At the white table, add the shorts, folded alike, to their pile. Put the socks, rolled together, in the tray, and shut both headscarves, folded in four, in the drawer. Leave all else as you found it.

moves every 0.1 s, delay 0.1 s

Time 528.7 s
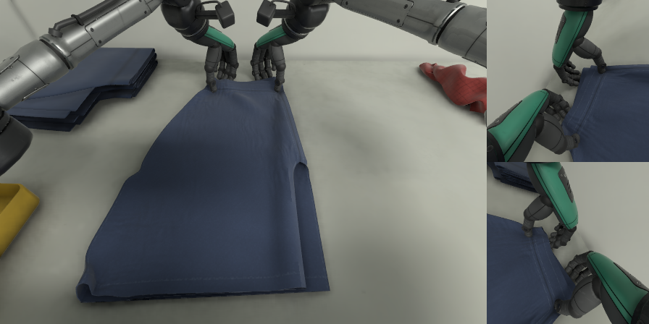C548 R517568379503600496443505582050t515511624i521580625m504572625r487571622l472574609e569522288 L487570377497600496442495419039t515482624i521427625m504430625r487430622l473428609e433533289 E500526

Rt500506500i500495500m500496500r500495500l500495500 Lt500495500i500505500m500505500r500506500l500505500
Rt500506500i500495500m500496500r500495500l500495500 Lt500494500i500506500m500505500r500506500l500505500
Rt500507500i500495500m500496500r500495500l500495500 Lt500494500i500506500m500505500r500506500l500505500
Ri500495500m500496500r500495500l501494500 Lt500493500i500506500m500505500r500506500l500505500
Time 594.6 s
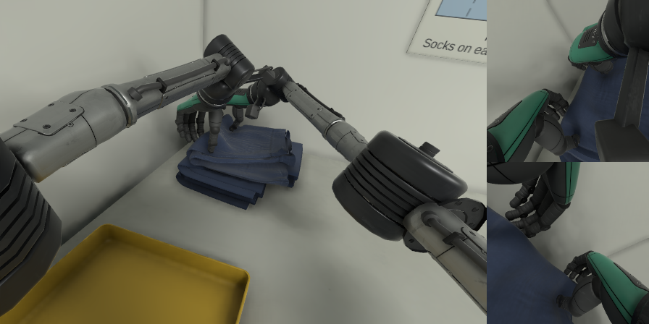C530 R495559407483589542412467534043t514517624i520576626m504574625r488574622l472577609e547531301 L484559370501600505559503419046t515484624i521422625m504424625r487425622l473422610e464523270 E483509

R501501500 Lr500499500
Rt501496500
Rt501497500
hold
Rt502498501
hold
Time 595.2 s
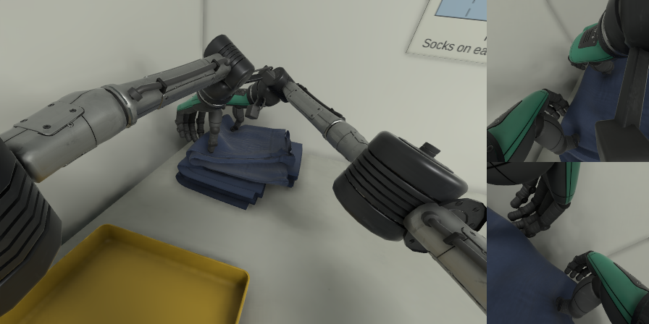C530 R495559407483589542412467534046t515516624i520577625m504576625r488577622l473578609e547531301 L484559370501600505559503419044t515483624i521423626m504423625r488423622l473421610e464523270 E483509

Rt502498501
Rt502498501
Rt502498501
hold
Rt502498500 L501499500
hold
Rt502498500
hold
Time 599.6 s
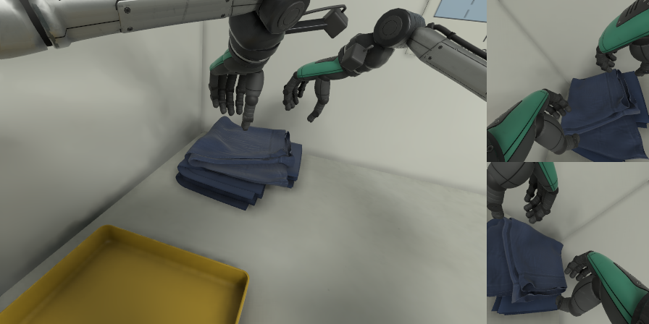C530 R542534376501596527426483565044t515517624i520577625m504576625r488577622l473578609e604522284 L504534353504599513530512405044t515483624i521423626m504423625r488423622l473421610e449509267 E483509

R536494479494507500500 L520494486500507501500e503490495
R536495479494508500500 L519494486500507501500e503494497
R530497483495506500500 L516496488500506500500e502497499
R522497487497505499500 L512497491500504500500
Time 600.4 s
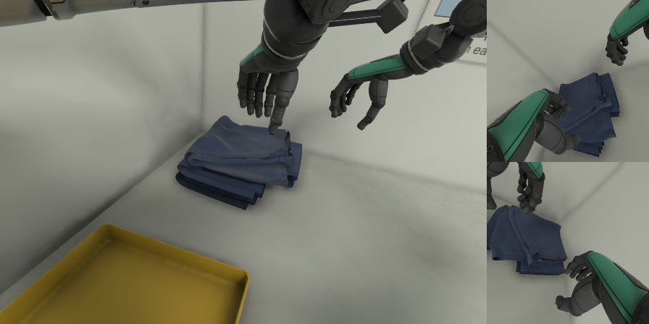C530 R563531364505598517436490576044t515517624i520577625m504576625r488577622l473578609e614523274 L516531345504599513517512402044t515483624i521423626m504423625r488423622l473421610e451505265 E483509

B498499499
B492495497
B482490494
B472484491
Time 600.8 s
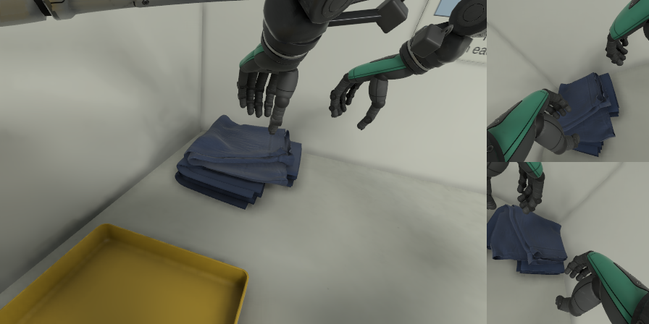C530 R563531364505598517436491576044t515517624i520577625m504576625r488577622l473578609e615523273 L516531345504599513517512402044t515483624i521423626m504423625r488423622l473421610e452505264 E483509

B463479488
B456475486
B450473484
B446471483
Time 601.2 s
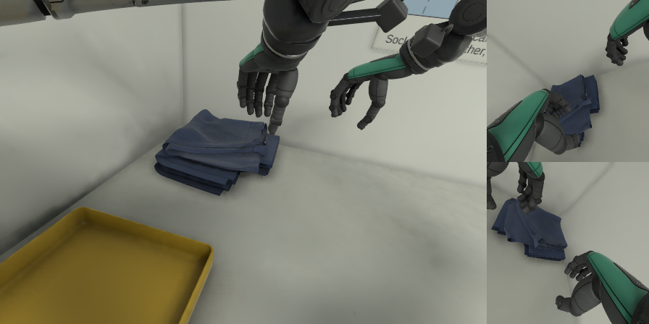C530 R562531364505598517436490576044t515517624i520577625m504576625r488577622l473578609e614523274 L516531345504599513517512402044t515483624i521423626m504423625r488423622l473421610e451505265 E483509

B445470482
B445469482
B448471482
B452473484
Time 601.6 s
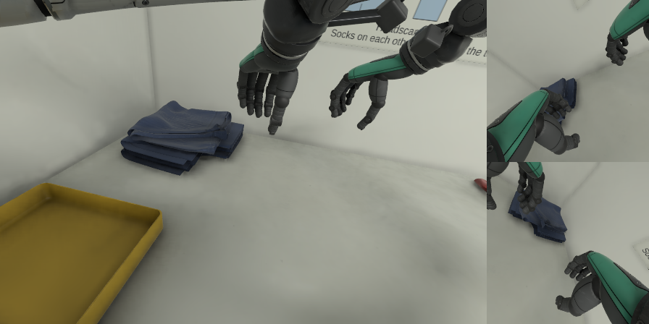C530 R562531364505598517436490576044t515517624i520577625m504576625r488577622l473578609e614523274 L516531345504599513517512402044t515483624i521423626m504423625r488423622l473421610e451505265 E483509

L499499500 B459477486
B467481489
B476487492
R498500501 B486493496
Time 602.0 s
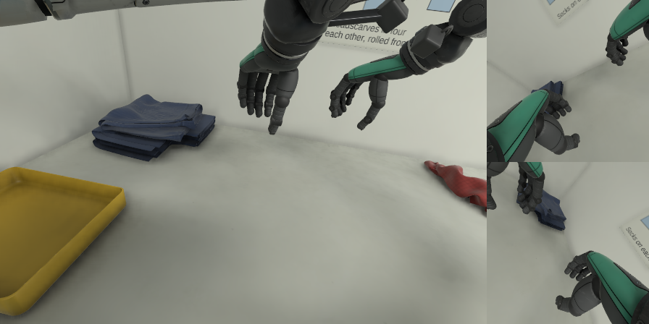C530 R562531364505598517436490576044t515517624i520577625m504576625r488577622l473578609e614524274 L516531346504599513517513402044t515483624i521423626m504423625r488423622l473421610e450505265 E483509

B495497498
B499496499
B498492499
B495488499
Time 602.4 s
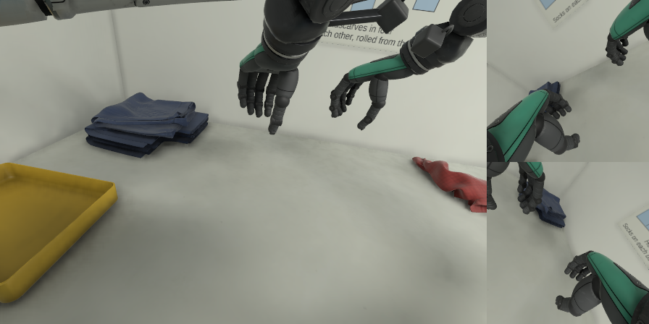C530 R562531364505598517436490576044t515517624i520577625m504576625r488577622l473578609e615523274 L516531345504599513517512402044t515483624i521423626m504423625r488423622l473421610e451505265 E483509

B492483497
B490479496
B489474496
B488471496
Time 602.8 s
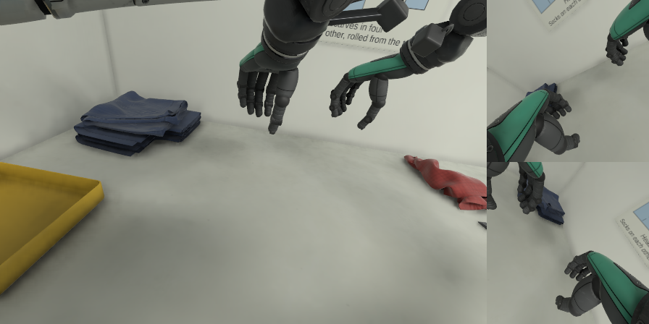C530 R562531364505598517436490576044t515517624i520577625m504576625r488577622l473578609e615523274 L516531345504599513517512402044t515483624i521423626m504423625r488423622l473421610e451505265 E483509

B486467495
B484464494
B483460493
B482457493
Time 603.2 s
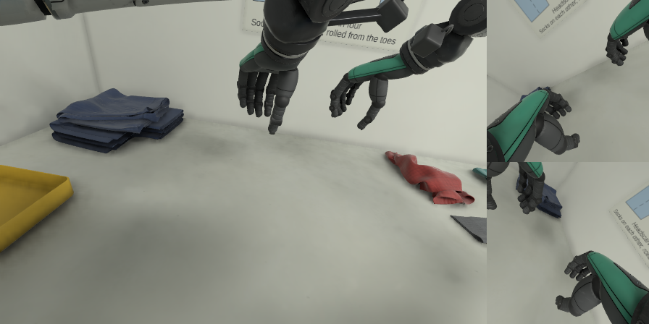C530 R562531363505598517436490576044t515517624i520577625m504576625r488577622l473578609e615523274 L516531345504599513517512402044t515483624i521423626m504423625r488423622l473421610e451505265 E483509

B481454493
B479451492
B478449492
B477447491
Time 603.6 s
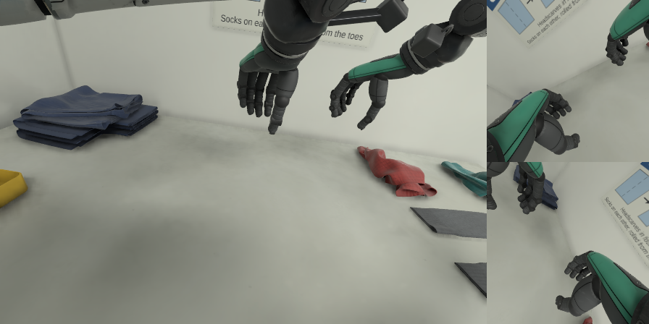C530 R562531363505598517436490576044t515517624i520577625m504576625r488577622l473578609e615523274 L516531345504599513517512402044t515483624i521423626m504423625r488423622l473421610e451505265 E483509

B477445491
B476444491
B476443491
B475443491
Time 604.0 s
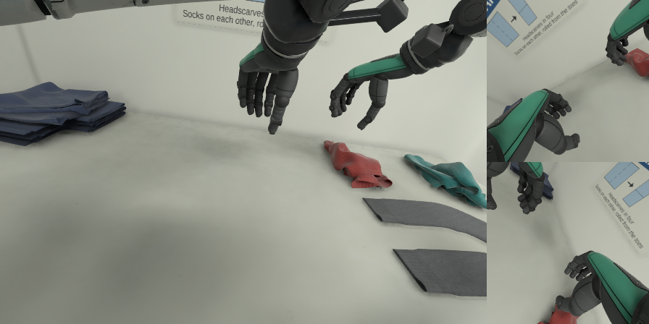C530 R562531364505598517436490576044t515517624i520577625m504576625r488577622l473578609e614523274 L516531345504599513517512402044t515483624i521423626m504423625r488423622l473421610e451505265 E483509

B475443491
B475443491
B476443490
B476444490
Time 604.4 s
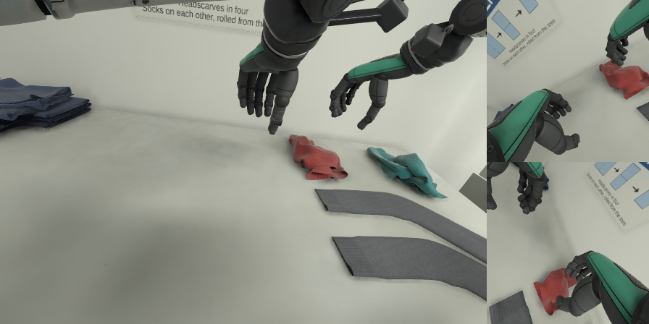C530 R562531364505598517436490576044t515517624i520577625m504576625r488577622l473578609e614523274 L516531345504599513517512402044t515483624i521423626m504423625r488423622l473421610e451505265 E483509

B477445491
B477447492
B478448492
B479451492
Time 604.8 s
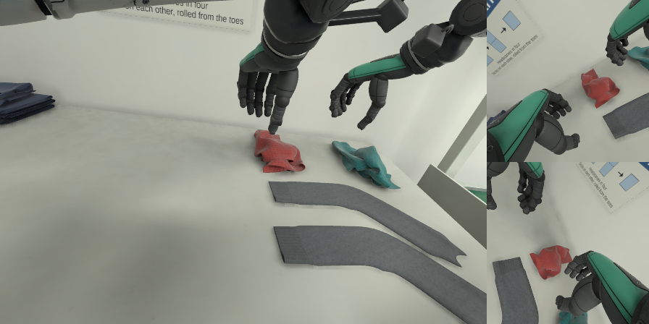C530 R562531364505598517436490576044t515517624i520577625m504576625r488577622l473578609e614523274 L516531345504599513517512402044t515483624i521423626m504423625r488423622l473421610e451505265 E483509

B480453492
B481457493
B482459493
B484463494
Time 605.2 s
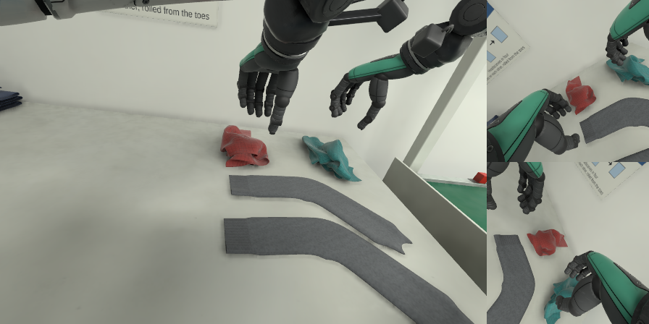C530 R562531363505598517436490576044t515517624i520577625m504576625r488577622l473578609e614523274 L516531345504599513517512402044t515483624i521423626m504423625r488423622l473421610e451505265 E483509

B486466495
B488470495
B489474496
B491478496
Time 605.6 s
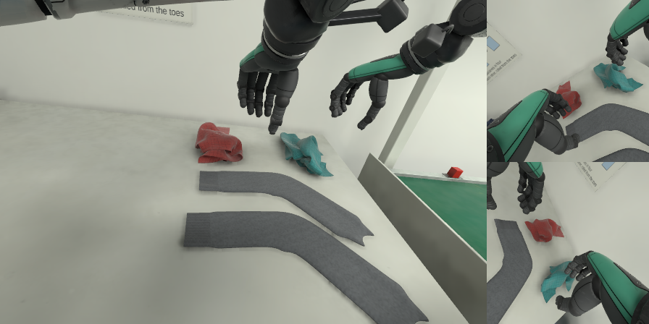C530 R562531364505598517436490576044t515517624i520577625m504576625r488577622l473578609e614523274 L516531345504599513517512402044t515483624i521423626m504423625r488423622l473421610e451505265 E483509

B492482497
B494487498
B496492499
B499496499
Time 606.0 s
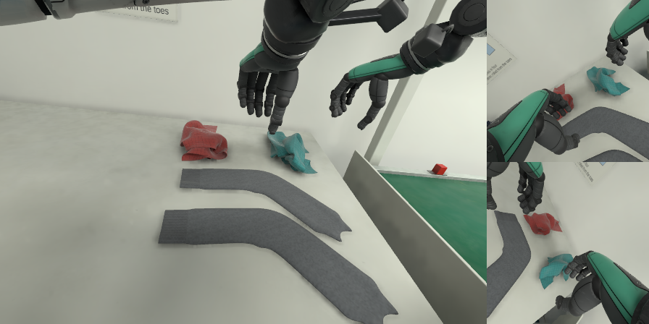C530 R562531363505598517436490576044t515517624i520577625m504576625r488577622l473578609e614523274 L516531345504599513517512402044t515483624i521423626m504423625r488423622l473421610e451505265 E483509

hold
hold
hold
hold
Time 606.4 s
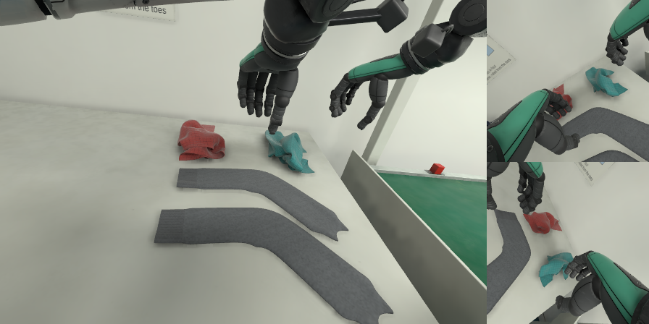C530 R562531363505598517436490576044t515517624i520577625m504576625r488577622l473578609e614523274 L516531345504599513517512402044t515483624i521423626m504423625r488423622l473421610e451505265 E483509

hold
R500501500 L500501500
hold
R500501500e501495498 Le500496499
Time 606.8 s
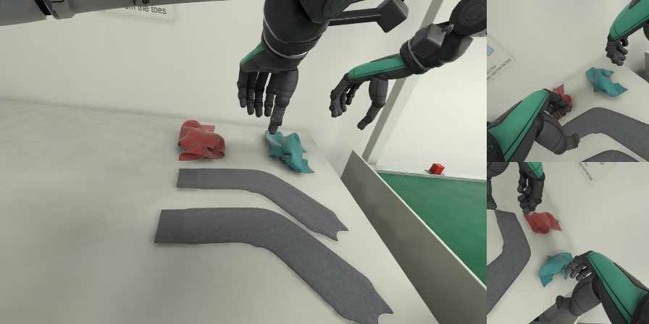C530 R562531364505598517436490576044t515517624i520577625m504576625r488577622l473578609e614523274 L516531345504599513517512402044t515483624i521423626m504423625r488423622l473421610e451505265 E483509

Re502491496 Le500493498
R500499499e502487494 L500499499e500490497
Re502488494 Le500492498
R500502500e502486494 L499502501e500490497
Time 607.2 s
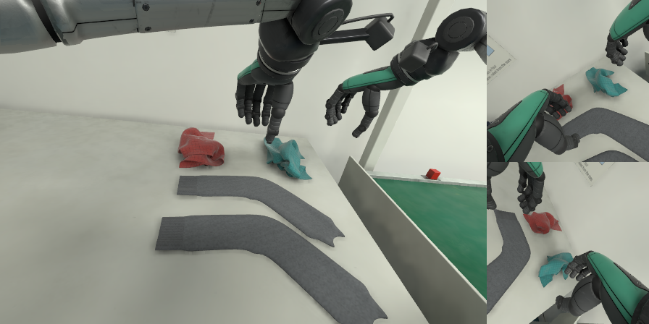C529 R562536366505598517436490576044t515517624i520577625m504576625r488577622l473578609e614525275 L515535348504599513517512402044t515483624i521423626m504423625r488423622l473421610e450507266 E483509

Re502484493 Le501488497
Re502481493 Le501487495
Re502480493 Le501486495
Re501481494 Le502487495
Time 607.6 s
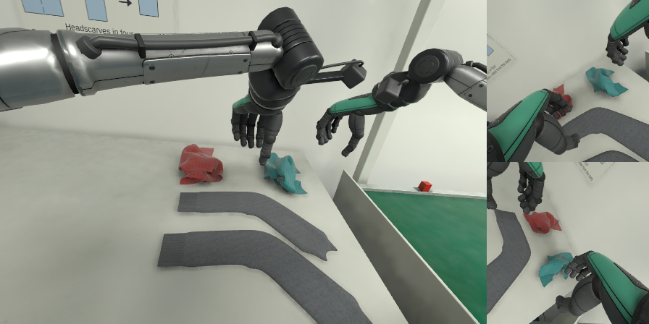C527 R560545371505598517436490576044t515517624i520577625m504576625r488577622l473578609e614528277 L513545352504599513518512402044t515483624i521423626m504423625r488423622l473421610e449512269 E483509

Re501481494 Le502487495
Re501479494 Le503486495
Re501479494 Le504486495
R500501499e500479495 Le504487495
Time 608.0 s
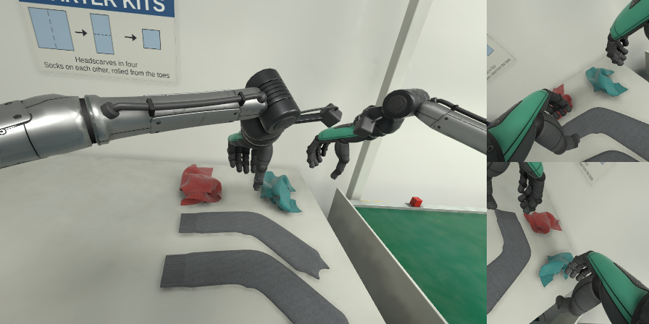C524 R557557377505598517435490576044t515517624i520577625m504576625r488577622l473578609e612531281 L511556358503599513518512402044t515483624i521423626m504423625r488423622l473421610e448518272 E483509

Re500478495 L500500500e504486494
Re499477495 Le505485494
R500500499e499477496 L500500500e506485494
Re499478496 Le506486494
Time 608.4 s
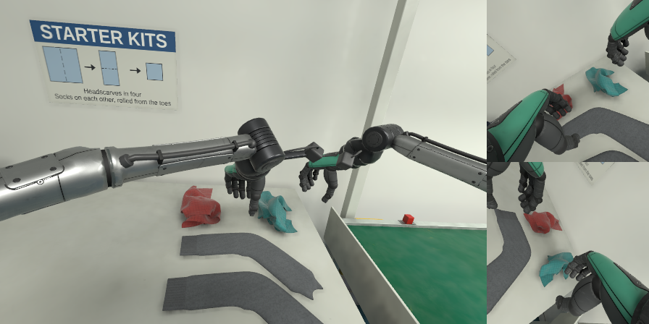C520 R555569383505598517435490575044t515517624i520577625m504576625r488577622l473578609e610535285 L508569364503599513519512403044t515483624i521423626m504423625r488423622l473421610e448525276 E483509

Re498479497 Le506486494
Re498479497 L500499500e506486494
Re497480498 Le506487494
R500499500e497480498 Le507488494
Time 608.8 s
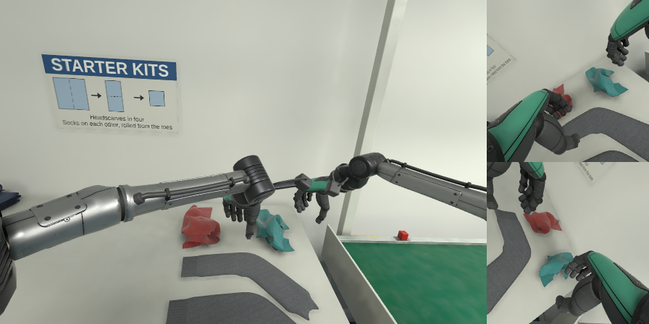C518 R553581388505598517435490575044t515517624i520577625m504576625r488577622l473578609e608538290 L506581370503599513519512403044t515483624i521423626m504423625r488423622l473421610e449531279 E483509

Re497479498 L501499500e508487494
R500499499e497481499 Le508488494
Re497485499 Le506491496
Re498488499 L499498500e504492496
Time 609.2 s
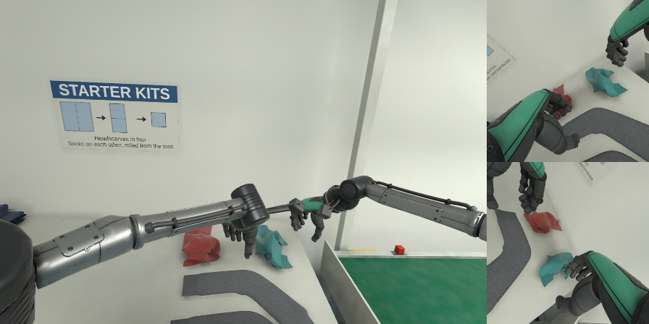C515 R551592393505598517434490575044t515517624i520577625m504576625r488577622l473578609e605541294 L505592374503599513519512403044t515483624i521423626m504423625r488423622l473421610e450536281 E483509

Re498491500 Le503495497
R500498500e498492499 L500497500e503495497
Re499495500 Le503497498
L500497500
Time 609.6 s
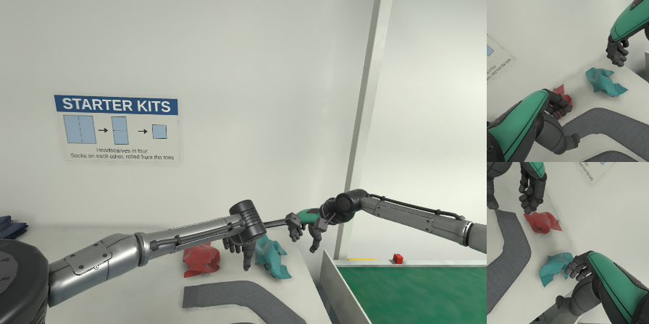C514 R550598396505598517434490575044t515517624i520577625m504576625r488577622l473578609e603543297 L504598377503599513519512403044t515483624i521423626m504423625r488423622l473421610e451540282 E483509

hold
hold
hold
hold
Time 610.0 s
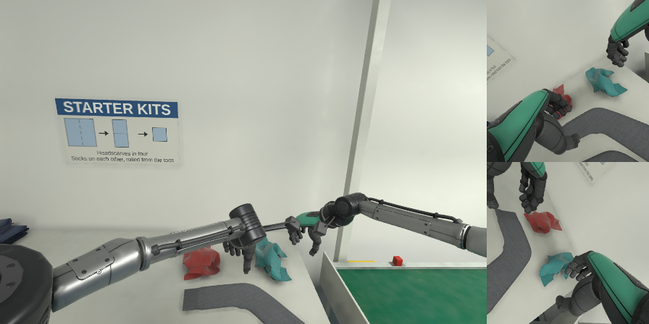C514 R550599396505598517434490575044t515517624i520577625m504576625r488577622l473578609e603543297 L504598377503599513519512403044t515483624i521423626m504423625r488423622l473421610e452541282 E483509

hold
R498501493499503501500t500502500r500499500l500499500 L493502501499501500500
R497505485498506501500t500507499i500498500m500498500 L485506503e489510501
R494510476497511502500t500502500i501500500m500499500 L475511506498502500500e483519501
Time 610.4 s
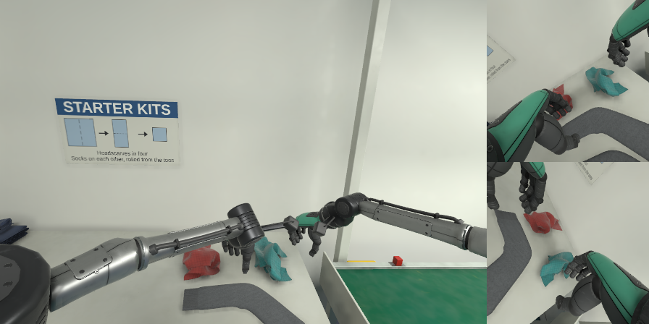C514 R550599395504599516436490577043t515518624i520577625m504576625r488576622l472578609e603543297 L502599377503599512519512402044t515483624i521423626m504423625r488423622l473421610e451541282 E483509

R492513470497514502500t500499500i501499500 L470513507497502501500e483523499
R492515466496515502500 L465516508496502501500e484521499
R492515465496515502500 L464516508496502501500
R492516465495516503500 L464516509497502501500
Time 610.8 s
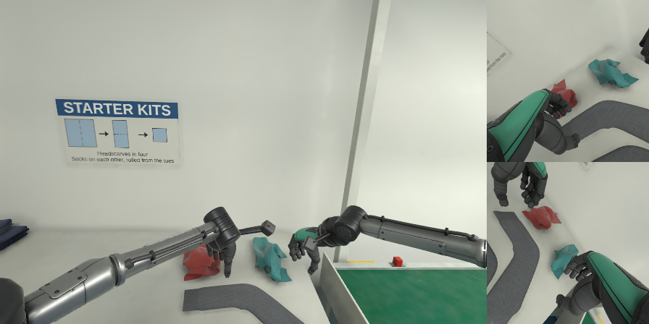C514 R547605383504599511452493587041t515519624i521576625m504575625r488576622l472578609e608543292 L490605380502600508516507402044t515483624i521423626m504423625r488423622l473421610e445549282 E483509

R492516465495516503500 L465515509497502501500
R493515466495516503500 L465516508497502501500
R492516466496515503500 L466516508496503501500
R493518469496514502500 L470519507497502501500
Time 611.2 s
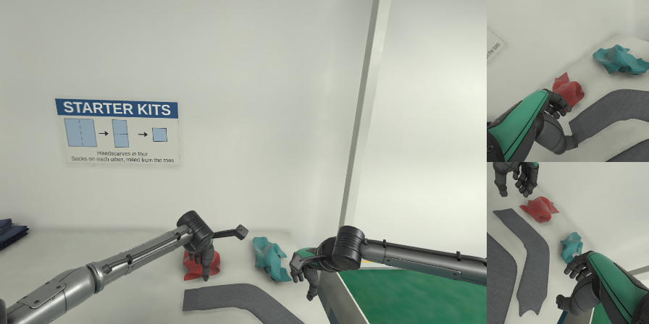C514 R544612369502600504472496596042t515519624i521575625m504575625r488576622l472578609e612545288 L476612383501600503513503401044t515483624i521423626m504423625r488423622l473421610e441553282 E483509

R494522473496512502500 L476523506498502501500
R497530483497508501500 L487531503
R498537493 L495534502
R500534499e493505508 L501531501
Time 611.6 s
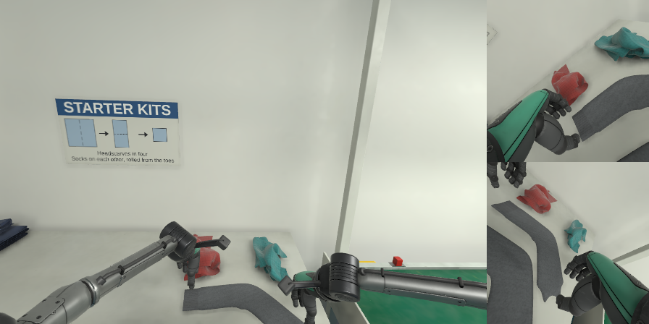C514 R542622359500600500486500599042t515519624i521575625m504575625r488576622l472578609e612547287 L467623385500600500510500401044t515483624i521423626m504423625r488423622l473421610e443558281 E483509

R500525500 L500523501
R500512500 L500512500
R500505499
hold
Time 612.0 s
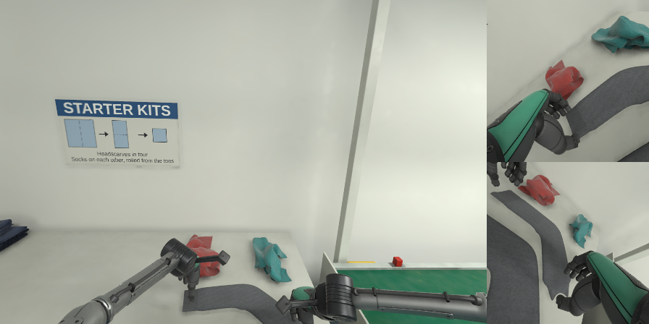C514 R542631359500600500486500599042t515519624i521575625m504575625r488576622l472578609e610550290 L467631385500600500510500401044t515483624i521423626m504423625r488423622l473421610e449563280 E483509

hold
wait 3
L499499500
hold
hold
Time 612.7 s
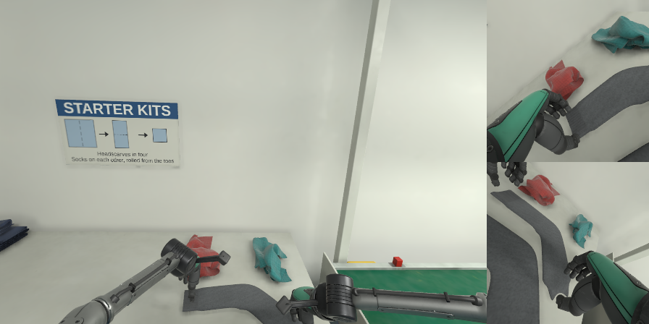C514 R542631360500600500486500599042t515519624i521575625m504575625r488576622l472578609e610550290 L467631385500600501511501401044t515483624i521423626m504423625r488423622l473421610e450563280 E483509

hold
E501508
E503531
E505565
E507598
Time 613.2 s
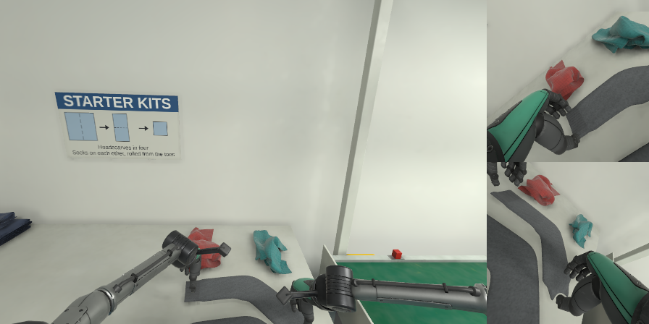C517 R542630359500600500487500599042t515519624i521575625m504575625r488576622l472578609e610549289 L468630385500600501510501401044t515483624i521423626m504423625r488423622l473421610e450562281 E483512

E509619
E509622
E508605
E505571
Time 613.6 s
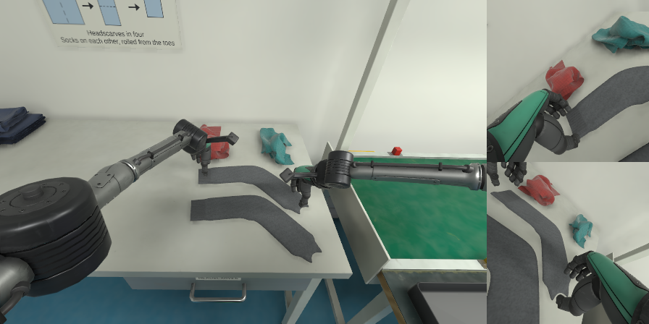C543 R547620361500600500490500600042t515519624i521575625m504575625r488576622l472578609e612539288 L473620390500600501506501400044t515483624i521423626m504423625r488423622l473421610e452552286 E485538

hold
hold
hold
hold
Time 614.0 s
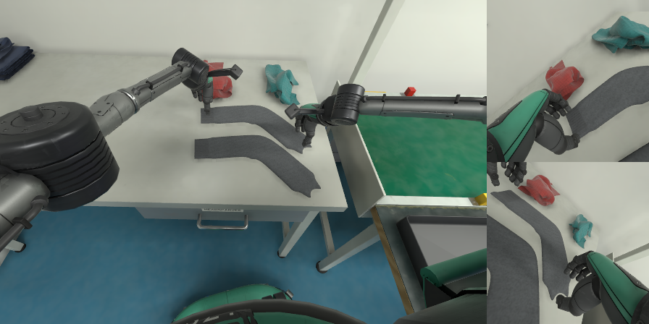C554 R549617363500600500491500600042t515519624i521575625m504575625r488576622l472578609e613535289 L475617392500600501505501400044t515483624i521423626m504423625r488423622l473421610e452549289 E486548

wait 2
R499503500 L500504499
R498508500 L499508499
R497514500 L499514498e513506499
R497518500 L499517498e523507497
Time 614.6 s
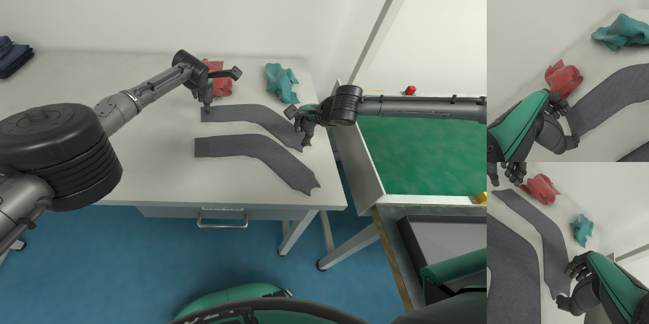C554 R548619363500600500491500600042t515519624i521575625m504575625r488576622l472578609e612536290 L475619392500600500505500400044t515483624i521423626m504423625r488423622l473421610e453549289 E486549

R498520499 L500516497e524507496
R500519499 Le516504497
R500512500 L500501500
L500499500500500500500
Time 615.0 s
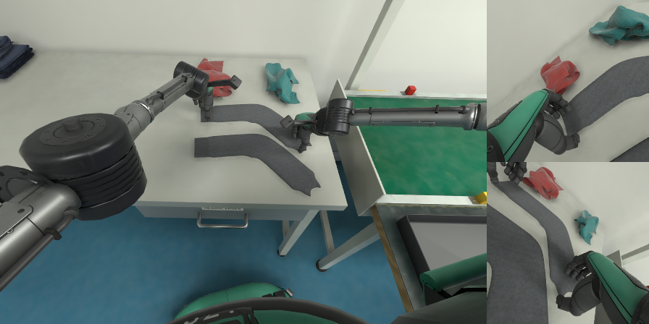C554 R547627363500600500491500600042t515519624i521575625m504575625r488576622l472578609e610538292 L475624391500600501505501400044t515483624i521423626m504423625r488423622l473421610e461551287 E486549

hold
hold
hold
Rt500504500i500496500m500495500r500495500l500496500 Lt500495500i500505500m500505500r500505500l500503500
hold
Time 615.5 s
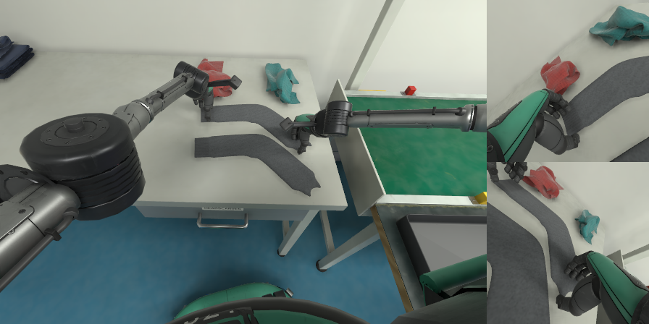C554 R548627363500600500491500600042t515519624i521575625m504575625r488576622l472577609e610539293 L475624391500600500505500400044t515483624i521423626m504424626r488423622l473422610e460551287 E486549

Rt500504500i500496500m500495500r500495500l500496500 Li500505500m500505500r500505500
Rt500504500i500496500m500495500r500495500l500496500 Lt500496500i500506500m500505500r500505500l500503500
Rt500504500m500495500r500495500l500496500 Lt500496500i500506500m500505500r500505500
Ri500497500m500495500r500495500l500496500 Lt500496500i500506500m500506500r500505500l500503500
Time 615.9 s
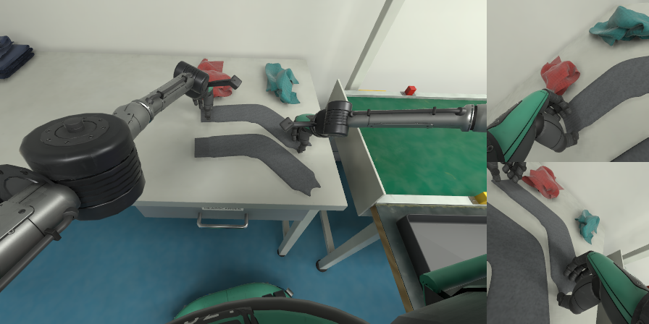C554 R548627363500600500491500600030t515524624i521570625m504568625r488569622l472572609e610539293 L475624391500600500505500400031t515477624i521431626m504431626r488430622l472426610e461551287 E486549

Rt500504500i500496500m500495500r500495500l500495500 Lt500496500i500506500m500506500r500505500l500504500
Rt500504500m500495500r500495500l500495500 Lt500496500i500506500m500506500r500505500l500504500
Rt500504500i500496500m500495500r500495500l500494500 Lt500496500i500506500m500506500r500505500l500505500
Rt499504500i500496500m500495500r500495500l500494500 Lt500496500i500506500m500506500r500505500l500505500
